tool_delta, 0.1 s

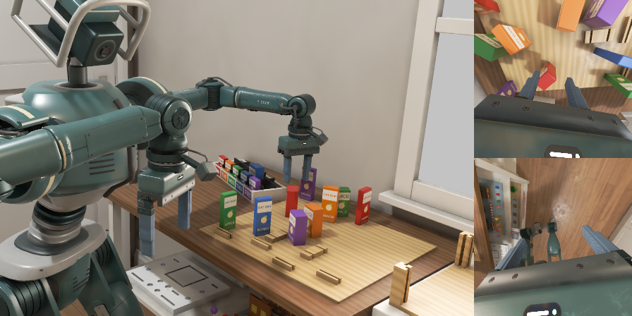R -101 404 866, 0 100 0, -39 0 -92, 110. L 193 508 1506, 0 100 0, -91 0 -43, 50. Base. Camera 647, 1 29 96, 100 -4 0

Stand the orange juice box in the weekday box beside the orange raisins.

R500500500 L553503502500500500500 B500500500
